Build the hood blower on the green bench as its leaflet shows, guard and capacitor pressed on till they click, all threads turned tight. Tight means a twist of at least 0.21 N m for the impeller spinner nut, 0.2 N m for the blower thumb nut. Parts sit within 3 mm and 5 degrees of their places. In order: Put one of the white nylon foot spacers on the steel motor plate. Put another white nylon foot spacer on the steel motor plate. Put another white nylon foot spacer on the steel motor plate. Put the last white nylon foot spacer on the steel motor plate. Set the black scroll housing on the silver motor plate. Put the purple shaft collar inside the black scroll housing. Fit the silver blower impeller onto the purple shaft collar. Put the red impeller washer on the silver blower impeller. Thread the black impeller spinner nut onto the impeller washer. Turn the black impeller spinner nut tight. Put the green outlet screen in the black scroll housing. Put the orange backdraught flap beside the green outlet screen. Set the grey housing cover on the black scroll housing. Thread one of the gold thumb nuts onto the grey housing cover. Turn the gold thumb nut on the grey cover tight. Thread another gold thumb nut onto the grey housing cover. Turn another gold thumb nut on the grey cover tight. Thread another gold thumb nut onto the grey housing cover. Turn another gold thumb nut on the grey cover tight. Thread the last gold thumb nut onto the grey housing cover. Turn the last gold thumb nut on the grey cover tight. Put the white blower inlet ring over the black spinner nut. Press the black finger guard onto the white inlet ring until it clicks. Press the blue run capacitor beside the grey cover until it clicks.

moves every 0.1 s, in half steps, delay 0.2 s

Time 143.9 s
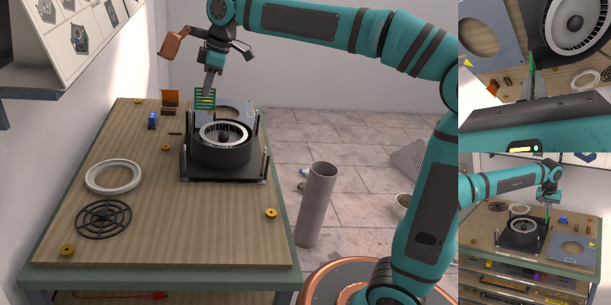C534 R492597470479598499504500400004

R502510499
R502512496
R502510496
R502510496
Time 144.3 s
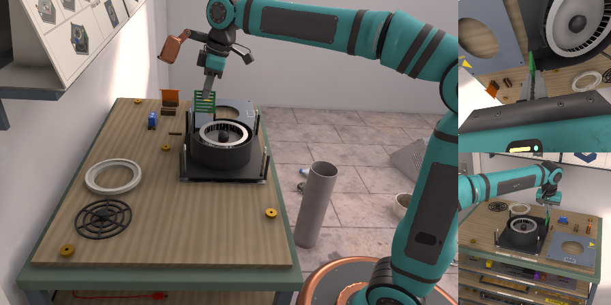C534 R492600470479598499504500400004

R502498499
hold
hold
hold
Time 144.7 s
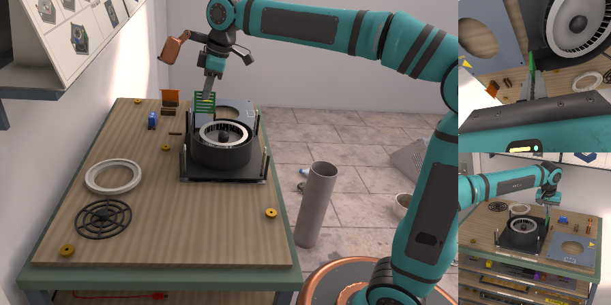C534 R492600470479598500504501400004

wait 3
R502500496
hold
hold
R503500498
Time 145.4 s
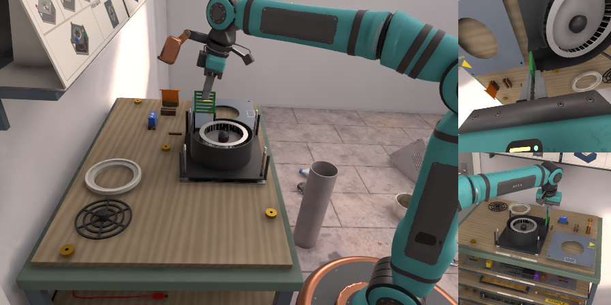C534 R492600470479598499504500400004

hold
R505496497
hold
R502498496
